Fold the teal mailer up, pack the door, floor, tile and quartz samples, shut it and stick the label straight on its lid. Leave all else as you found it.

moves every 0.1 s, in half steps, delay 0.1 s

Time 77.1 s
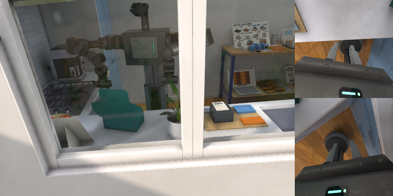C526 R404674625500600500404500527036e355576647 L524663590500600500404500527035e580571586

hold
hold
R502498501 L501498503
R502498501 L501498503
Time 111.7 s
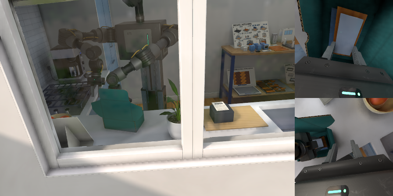C526 R400650574489594467405500532041e358555616 L437688556500600500468500405051e489589571

hold
hold
hold
L502506501500500500510
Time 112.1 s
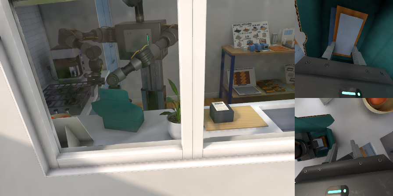C526 R400650575489594467405500532041e358555616 L437688557500600500468500405051e488589572

L502506501500500500509
hold
hold
L500488500
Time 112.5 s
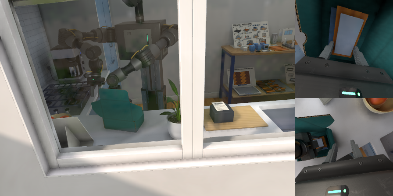C526 R400650575489594467405500532041e358555616 L437689557500600500468500405060e489590571

L500462500
L504428499500500500520
L513402500
L544406501
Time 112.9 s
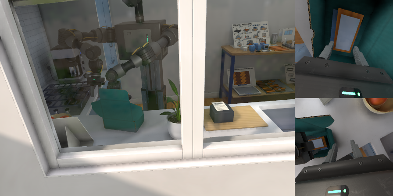C526 R399650574489594467405500532041e358555616 L438676557500600500468500405074e492581567

L590440502
L623472513500498500500e618460446
L635492532500496500500e620470455
L637498550503494499500e616480466
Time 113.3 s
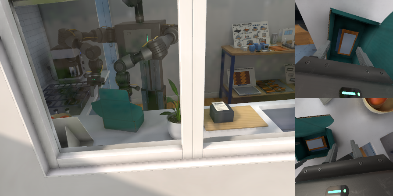C526 R400650574489594467405500532041e358555616 L459668559500600498469498405080e514572557

L636500558503492499500
L633498557501490498500
L635498551501490498500
L639496544503492499500
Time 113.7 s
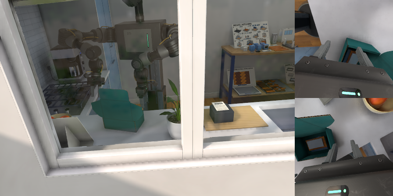C526 R400650575489594467405500532041e358555616 L490667571500600498476498403080e538572553

L642494537503492499500e627492506
L644492531503490499500e636492518
L641492526501490498500e641492528
L643492522501492498500e650492544
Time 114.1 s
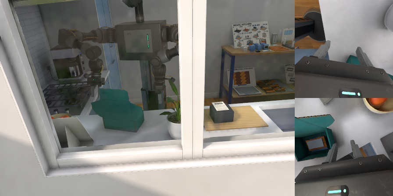C526 R400649574489594467405500532041e358555616 L520665576500600499482499402080e566570556

L642494518500492500500
L643494510500490500500
L642494505500492500500
L643498503501492498500
